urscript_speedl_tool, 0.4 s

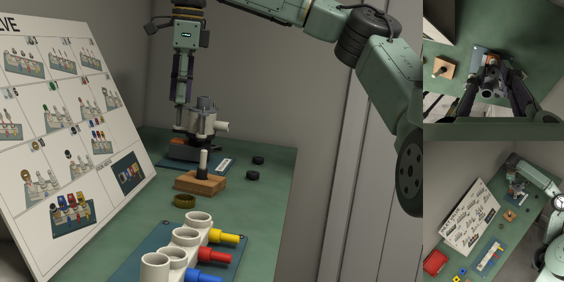R -52 119 964, 0 100 0, -7 0 100, 31. Base. Camera 261, 2 21 98, 99 -10 0

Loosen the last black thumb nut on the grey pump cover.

speedl(in_tool([0.001, 0.001, 0.000, -0.01, 0.00, 1.07]), a=5)
rq_move(210)
set_base([0.000, 0.000, 0.000])
